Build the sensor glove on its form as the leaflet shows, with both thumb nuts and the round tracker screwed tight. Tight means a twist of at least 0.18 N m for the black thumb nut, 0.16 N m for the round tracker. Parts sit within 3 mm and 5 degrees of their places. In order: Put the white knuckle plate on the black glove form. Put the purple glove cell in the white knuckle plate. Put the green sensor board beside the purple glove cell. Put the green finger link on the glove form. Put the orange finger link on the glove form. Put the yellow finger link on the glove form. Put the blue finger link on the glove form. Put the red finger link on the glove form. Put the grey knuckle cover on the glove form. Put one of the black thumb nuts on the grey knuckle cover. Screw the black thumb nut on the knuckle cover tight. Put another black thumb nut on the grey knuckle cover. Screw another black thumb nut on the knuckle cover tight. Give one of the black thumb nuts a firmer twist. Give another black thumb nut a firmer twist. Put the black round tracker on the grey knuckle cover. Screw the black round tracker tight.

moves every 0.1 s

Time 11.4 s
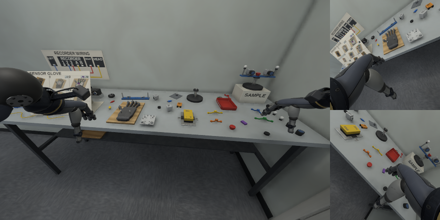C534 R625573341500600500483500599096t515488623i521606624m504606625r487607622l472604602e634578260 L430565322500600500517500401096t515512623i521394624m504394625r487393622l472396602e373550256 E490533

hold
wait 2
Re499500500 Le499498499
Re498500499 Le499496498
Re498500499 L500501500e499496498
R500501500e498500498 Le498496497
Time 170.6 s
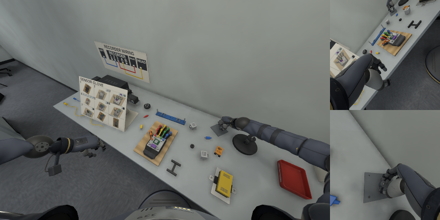C548 R603663356500600500510500599016t515531626i524562626m506560627r490540566l479539560e629576267 L420632299500600500424500435014t515473624i516433626m506456574r490460566l479461559e367528240 E500548

Rt501511496i499496498m500496497r500500498l500500498
Rt501518494i498493497m500493496r500500497
Rt502518494i498491497m500492497r500500497l501500497
Rr500500497
Rr500500497l501501497
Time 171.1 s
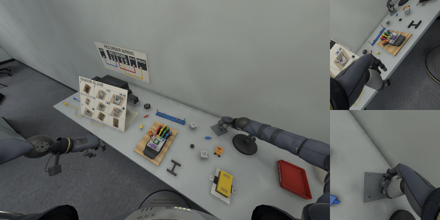C548 R603663356500600500510500599014t515533624i523563625m506561625r490540562l479539556e629576267 L420632299500600500424500435014t515473624i516433626m506456574r490460566l479461559e367528240 E500548

Rr500500497
Rr500500497l500500498
Rr500501497l500500498
R500493500
R499479500r500501498l500501498
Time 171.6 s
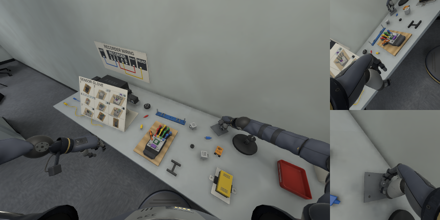C548 R603661356500600500510500599014t515533624i523563625m506561625r490541558l479540553e630576267 L420632299500600500424500435014t515473624i516433626m506456574r490460566l479461559e367528240 E500548

R495466499500498500500
R487457496500496500500e509478495
R474459493500494500500i499491497r499501499l500501499
R458471490500493500500
R447485488499492500500
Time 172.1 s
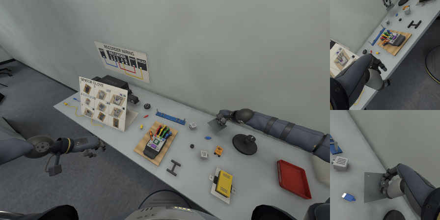C548 R589642353500600500501500600014t515533624i524562625m506561625r490542556l478542551e633568265 L420633299500600500424500435014t515473624i516433626m506456574r490460566l479461559e367528241 E500548

R444494488499491500500
R444499487500491500500
R443501486500490500500
R443500486500490501500e485511520
R443500487499490501500e482511523
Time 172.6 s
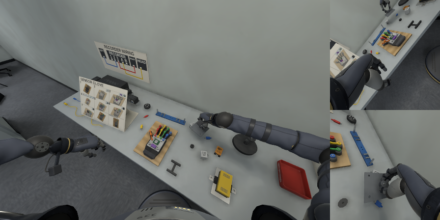C548 R557641345500600500482500598014t515533624i524562625m506561625r490542556l478542551e627574273 L420632299500600500424500435014t515473624i516433626m506456574r490460566l479461559e367528240 E500548

R443499487499490500500e479514523
R443500486500490500500e476515523
R443500487500490500500e473515524
R443500487500490500500e470515524
R443500486500490501500e467515523
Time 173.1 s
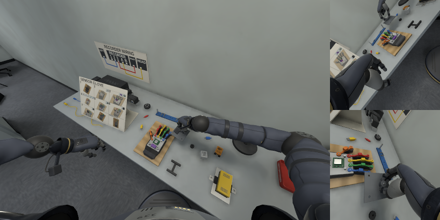C548 R526642337500600500464500593014t515533624i524562625m506561625r490542556l478542551e612582286 L420632299500600500424500435014t515473624i516433626m506456574r490460566l479461559e367528240 E500548

R443500487500491501500e464514523
R445500487500492500500e461513522
R446500487500493500500e459512519
R451503488500494500500e461511515
R459507490500495500500
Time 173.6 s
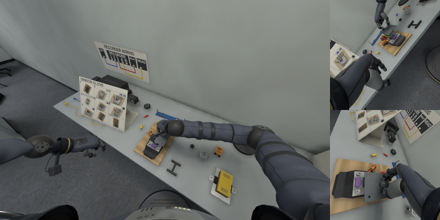C548 R497643330501600499451501587014t515533624i524562625m506561625r490542556l478542551e591589297 L420632299500600500424500435014t515473624i516433626m506456574r490460566l479461559e367528240 E500548

R473511493500497501500
R487514496501498501500
R496512498
hold
R500501500
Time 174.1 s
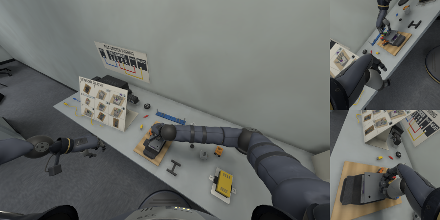C548 R491647329500600500449500586014t515533624i524562625m506561625r490542556l478542551e584594297 L420632299500600500424500435014t515473624i516433626m506456574r490460566l479461559e367528240 E500548

hold
hold
R501500500
R502501499501502501500
R502501499
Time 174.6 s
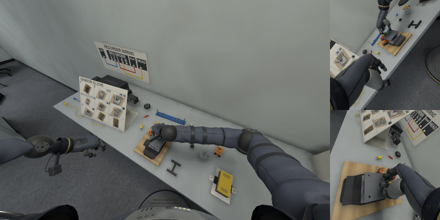C548 R491648329499600501450499587014t515533624i524562625m506561625r490542556l478542551e584594297 L420632299500600500424500435014t515473624i516433626m506456574r490460566l479461559e367528240 E500548

R501501499
R500502500
R500503500
R500503500
R500503500
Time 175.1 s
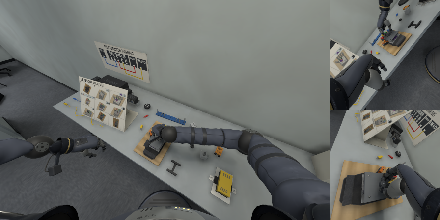C548 R491649329499600501450499587014t515533624i524562625m506561625r490542556l478542551e585595296 L420632299500600500424500435014t515473624i516433626m506456574r490460566l479461559e367528240 E500548

R500503499
R500503499
R500503500
R500503500
R500502500
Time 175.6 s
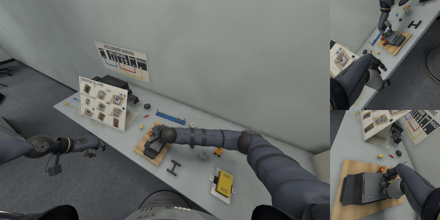C548 R491651329499600501450498587014t515533624i524562625m506561625r490542556l478542551e584596296 L420632299500600500424500435014t515473624i516433626m506456574r490460566l479461559e367528240 E500548

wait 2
Li499500500
Lt500505501i500494501m500500504
Lt500516503i500482502m499498520
Lt500529501i503472500m498477541
Lt500532498i506471498m497445544
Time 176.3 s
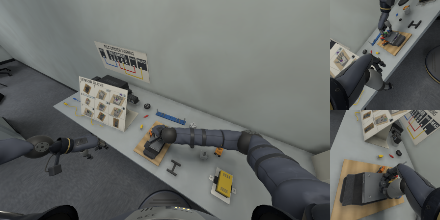C548 R491651329499600501450498587014t515533624i524562625m506560625r490542556l478542551e584596296 L420632299500600500424500435053t515495626i517409627m505445609r490460566l479461559e367528240 E500548

Lt500523496m501447527
Li506490498m502462508
Lm502484500
hold
hold
hold
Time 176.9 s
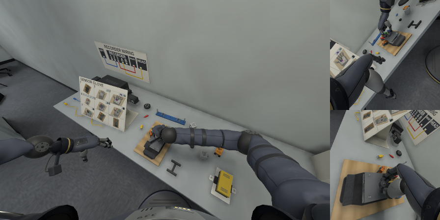C548 R491651329499600501450498587014t515533624i524562625m506560625r490542556l478542551e584596295 L420632299500600500424500435096t515512623i524394624m506394625r490460566l479461559e367528240 E500548

hold
hold
Le498504495
Le497510491
Le496513488
Le497513489
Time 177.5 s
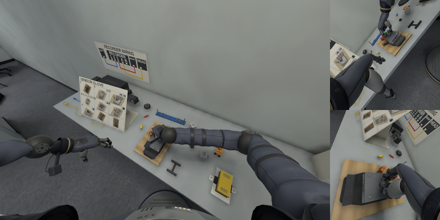C548 R491651329499600501450498587014t515533624i524562625m506560625r490542556l478542551e584596296 L420632299500600500424500435096t515512623i524394624m506394625r490460566l479461559e366532237 E500548

Le497512489
Le498511491
Le498510491
Le499511493
Le499510493
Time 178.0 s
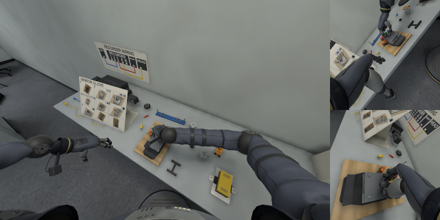C548 R491651329499600501450498587014t515533624i524562625m506560625r490542556l478542551e584596295 L420633299500600500424500435096t515512623i524394624m506394625r490460566l479461559e365538232 E500548

hold
Le499506494
hold
Le499506495
Le499507494
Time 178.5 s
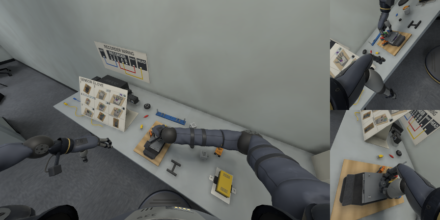C548 R491651329499600501450498587014t515533624i524562625m506560625r490542556l478542551e584596295 L420632299500600500424500435096t515512623i524394624m506394625r490460566l479461559e365542229 E500548

hold
Le499506496
hold
Le499507496
Rt503516495i498490497r500501499
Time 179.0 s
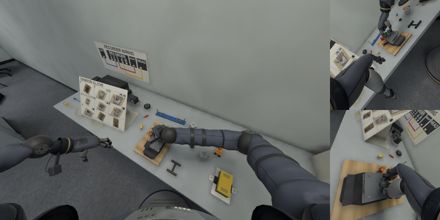C548 R491651329499600501450498587014t515533624i524562625m506560625r490542556l478542551e584596296 L420632299500600500424500435096t515512623i524394624m506394625r490460566l479461559e365545227 E500548

Re499500500 Le500507495
hold
Re499500500 Le500506496
hold
Re500500500 Le500507495
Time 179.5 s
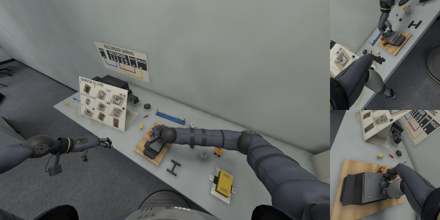C548 R491651329499600501450499587014t516533624i524562625m506560625r490543556l478542551e584596295 L420632299500600500424500435096t515512623i524394624m506394625r490460566l479461559e365548225 E500548

hold
Re500500500 Le501508495
Le502510495
Le501509493
Le501509494
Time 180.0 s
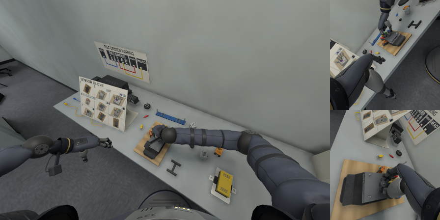C548 R491651329499600501450498587014t516533624i524562625m506560625r490543556l478542551e584596295 L420632299500600500424500435096t515512623i524394624m506394625r490460566l479461559e365553222 E500548

Le502512494
hold
hold
hold
hold
Rt501512497i499493498m499495498 L504491503
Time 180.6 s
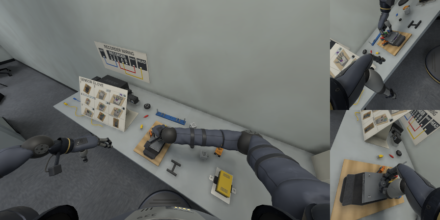C548 R491651329499600501450498587014t516533624i524562625m506560625r490543556l478542551e584596295 L420632299500600500424500435096t515512623i524394624m506394625r490460566l479461559e366555220 E500548

Rt500503499i500498499m500498499 L510484507
Rt500499500i500501500m500501500 L524491517e495486536
Rt500498500i500502500m501502500 L539502527e498481565
R501500501t500497500i500503500m500503500e500500500 L548509533e505490576
R501497501t500496500i500504500m500505500r500500501e501496502 L551510535
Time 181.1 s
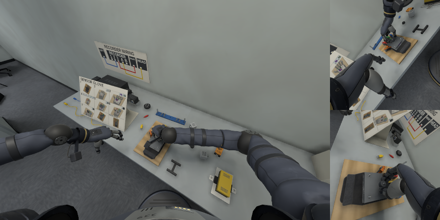C548 R491651329499600501450499587019t516530625i524565625m507563625r490543556l478542551e584596295 L436630310499600500424499436096t515512623i524394624m506394625r490460566l479461559e365550244 E500548

R501487499t500494500i500505500m500507500r500499502l500500503e503492505 L552510533
R505477497t500496500r500498506l500499504 L549507533
R521475493500498500500r500499504l501498506 L549508533
R539480489500496500500r500497504 L549509534
R550487486499495500500r500498503l500500502 L549508534
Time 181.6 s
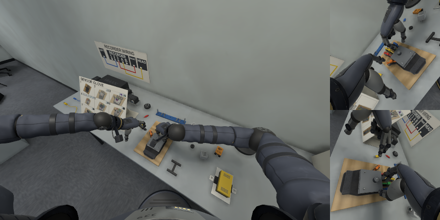C548 R501641326499600502448498585030t515525625i524570625m507570625r490540562l479540557e595590295 L464636329500600499423500436096t515512623i524394624m506394625r490460566l479461559e381554280 E500548

R554492484499494500500r500499503l500500502e553478476 L547507532
R555494483499494500500e553474470 L540507528501500500500
R554494483500494500500l501499502e550472465 L532506524
R553495482500493499500r500501501 L523505518
R553495482499493499500r500501501 L516503513
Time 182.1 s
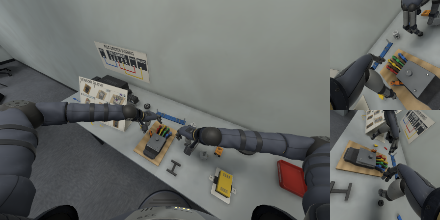C548 R530638317499600501438499579030t515524625i524570625m507570625r490540565l479539559e623576277 L485640343500600499423500436096t515512623i524394624m506394625r490460566l479461559e398559298 E500548

R554495483499493500500r500501501 L508501507
R554495484499493500500 L502500502
R554495483499493499500
R554495484500493499500
R552495484500494500500
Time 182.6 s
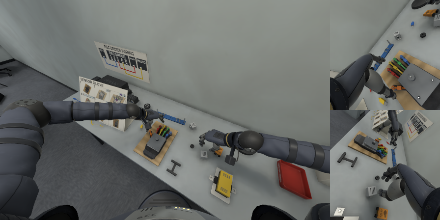C548 R561635308500600500428500570030t515524625i524570625m507570625r490540566l479539560e640557249 L487640345500600500423500436096t515512623i524394624m506394625r490460566l479461559e401560299 E500548

R550495485499495500500
R543496487499496500500
R535497490500496500500
R526498492
R519499494
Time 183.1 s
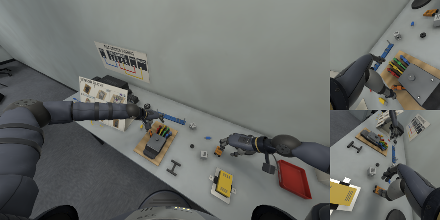C548 R583633301500600501424499564030t515524625i524570625m507570625r490540566l479539560e642547230 L487640345500600500423500436096t515512623i524394624m506394625r490460566l479461559e401560299 E500548

R510499497499499499500
hold
hold
hold
hold
hold
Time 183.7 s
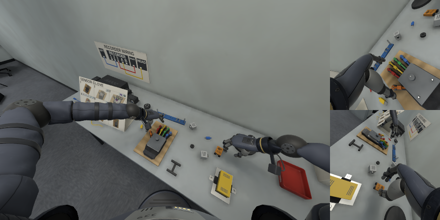C548 R585632301500600500423501564030t515524625i524570625m507570625r490540566l479539560e642546228 L487640345500600500423500436096t515512623i524394624m506394625r490460566l479461559e401560299 E500548

R499500499
hold
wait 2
B500500499
B500500495
B500500488
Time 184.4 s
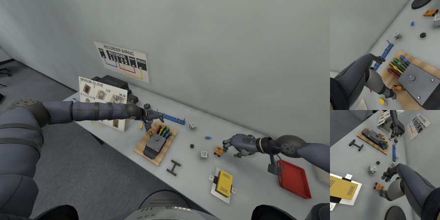C548 R585632300500600500423501564030t515524625i524570625m507570625r490540566l479539560e642546228 L487640345500600500423500436096t515512623i524394624m506394625r490460566l479461559e401560299 E500548

B500500481
B500500474
L501500500 B500500468
R501500499 B500500462
B500500456
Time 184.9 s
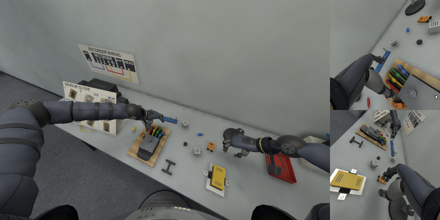C548 R585632300500600500423501564030t515524625i524570625m507570625r490540566l479539560e642546228 L487640345500600500423500436096t515512623i524394624m506394625r490460566l479461559e401560299 E500548

B500500451
L501499500 B500500445
B500500440
B500500436
B500500432
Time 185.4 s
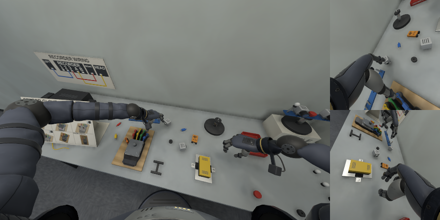C548 R585632300500600500423501564030t515524625i524570625m507570625r490540566l479539560e642546228 L487640345500600500423500436096t515512623i524394624m506394625r490460566l479461559e401560299 E500548

B500500428
B500500425
L501500499 B500500423
B500500420
R500500499 B500500418
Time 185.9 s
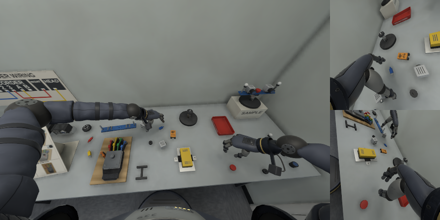C548 R585632300500600500423501564030t515524625i524570625m507570625r490540566l479539560e642546228 L487640345500600500423500436096t515512623i524394624m506394625r490460566l479461559e401560300 E500548

L500500500 B500500417
B500500417
B500500417
B500500418
B500500419
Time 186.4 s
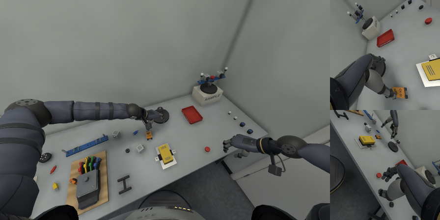C548 R585632300500600500423500564030t515524625i524570625m507570625r490540566l479539560e642545228 L487640345500600500423500436096t515512623i524394624m506394625r490460566l479461559e401560300 E500548

B500500421
B499500423
B499500426
B500500429
B501500433
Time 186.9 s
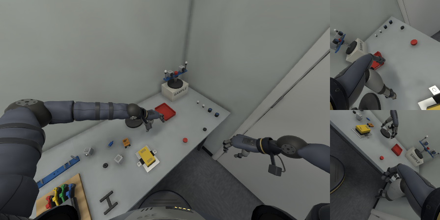C548 R585632300500600500423500564030t515524625i524570625m507570625r490540566l479539560e642545228 L487640345500600500423500436096t515512623i524394624m506394625r490460566l479461559e401560300 E500548

L499500500 B500500437
B500500442
B500500448
B500500453
L499500500 B500500458
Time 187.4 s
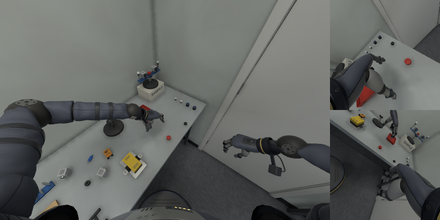C548 R585632300500600500423500564030t515524625i524570625m507570625r490540566l479539560e642545228 L487640345500600500423500436096t515512623i524394624m506394625r490460566l479461559e401560300 E500548

R499500501 B500500464
B500500471
L499500500 B500500478
B500500484
R499499501 L498500500 B500500491
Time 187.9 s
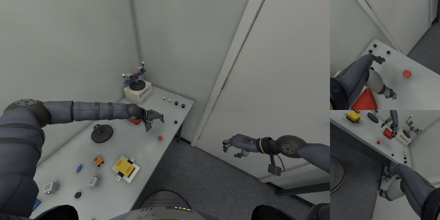C548 R585632300500600500423500564030t515524625i524570625m507570625r490540566l479539560e642546228 L487640345500600500423500436096t515512623i524394624m506394625r490460566l479461559e401560300 E500548

hold
L499500500
hold
R500500499
hold
hold
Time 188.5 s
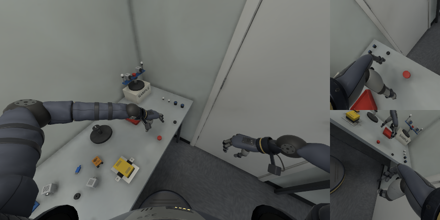C548 R585632300500600500423501564030t515524625i524570625m507570625r490540566l479539560e642546228 L487640345500600500423500436096t515512623i524394624m506394625r490460566l479461559e401560299 E500548

hold
hold
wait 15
L510500507t500489502i500505501m500505500
L522501516t500482502i500512501m500512500
L533501523i500511500m500512500
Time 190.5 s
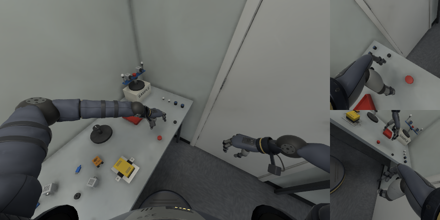C548 R585632300501600500423501564030t515524625i524570625m507570625r490540566l479539560e642546228 L493640350500600500423500436080t515499625i524405627m506403625r490460566l479461559e406561302 E500548

L540502528t500489500i500507499m500512500
L545502531t500489500i500509499m500512500
L545504532500499500500t500487500i500512500m500512500e553506516
L541513530t500488500i500512500m500512500e554512511
L536523526t500491500i500512500m501512500e551520504
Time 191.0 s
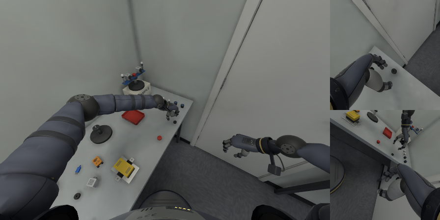C548 R585632300501600500423501564030t515524625i524570625m507570625r490540566l479539560e642546228 L516645366500600499424499435045t515481625i524420625m506421626r490460566l479461559e432565312 E500548

L524530517t500500499i500502500m500502500
L512532509t501494499i500504500m500503499r500500498l500500499
L503529503t500501500i500501500m500501500r499500500l500501500
L499521501t500497500i500504500m500504500r500500499l500500499
L499511501t500501500i500503500r500500501l500500501
